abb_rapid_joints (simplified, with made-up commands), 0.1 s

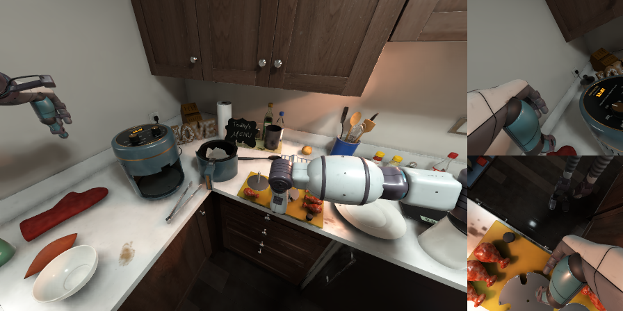R joints 88 50 -98 116 60 -80 -82, 611 -228 953, 70 -35 -63, -56 28 -78, 17, tips 22 31 153, 23 82 154, 8 54 93. L joints 15 108 4 120 62 -66 73, 599 550 1330, 21 13 -97, -82 -51 -25, 49, tips 22 -23 153, 30 -93 154, 6 -93 154. Torso joints 551. Base. Head 0 36. Camera 139 0 1547, 81 0 -59, 0 -100 0
T_ROB_R: MoveAbsJ [87.9,49.5,-97.9,116.3,60.0,-80.1,-81.8], v10, fine, tool0;
T_ROB_R: g_MoveTo 17.0;
T_ROB_R: Set_thumb [21.8,30.8,153.1];
T_ROB_R: Set_index [23.0,82.1,154.2];
T_ROB_R: Set_middle [8.2,54.4,93.1];
T_ROB_L: MoveAbsJ [15.4,108.4,3.6,119.6,61.5,-66.1,72.6], v10, fine, tool0;
T_ROB_L: g_MoveTo 49.4;
T_ROB_L: Set_thumb [21.5,-23.2,152.9];
T_ROB_L: Set_index [29.7,-93.1,154.2];
T_ROB_L: Set_middle [6.0,-92.9,154.5];
Set_torso [551.0];
Set_base [0.0,0.0,0.0];
Set_head [0.0,36.0];

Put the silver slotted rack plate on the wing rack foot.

T_ROB_R: MoveAbsJ [88.2,49.6,-97.6,116.1,60.4,-80.1,-82.3], v20, fine, tool0;
T_ROB_R: g_MoveTo 19.6;
T_ROB_R: Set_thumb [21.8,30.9,153.1];
T_ROB_R: Set_index [22.1,87.7,155.1];
T_ROB_R: Set_middle [8.2,53.7,93.2];
T_ROB_L: MoveAbsJ [15.5,108.4,3.6,119.6,61.6,-66.2,72.5], v10, fine, tool0;
T_ROB_L: g_MoveTo 49.1;
T_ROB_L: Set_thumb [21.7,-23.1,152.9];
T_ROB_L: Set_index [29.6,-93.1,154.2];
T_ROB_L: Set_middle [6.0,-93.0,155.0];
Set_base [0.0,0.1,0.0];
